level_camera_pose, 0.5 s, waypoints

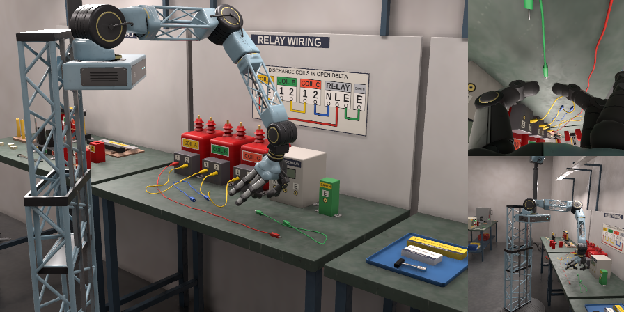R 109 685 2096, -21 93 29, -88 -5 -47, 22, tips 0 -24 158, 30 124 157, 0 21 160, -30 124 158. Base. Camera 763, 0 24 97, 100 0 0
R527671774479593529412495453022t500500500i500500500m500500500r500500500 B500500500

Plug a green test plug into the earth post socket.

R526675775479593529413495451022t500501500r500502498
